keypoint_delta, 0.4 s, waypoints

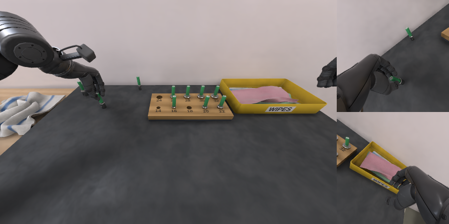R 417 147 248, 0 100 0, 5 0 100, 31, tips 15 24 124, 21 70 125, 4 70 125, -13 71 122, -28 72 109. L -262 242 352, 1 100 0, 0 0 -100, 13, tips 15 -32 124, 21 -60 125, 4 -61 125, -13 -62 121, -28 -63 109. Base. Head 0 22. Camera 305, 0 68 73, 100 0 0

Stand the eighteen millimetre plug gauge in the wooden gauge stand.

R500500500500500505500500496t500500500i500500500m500499500r500500500l500500500 L500500500500500509500500491t500499500i500509500m500504500r500507500l500507500 B500500500 E500501
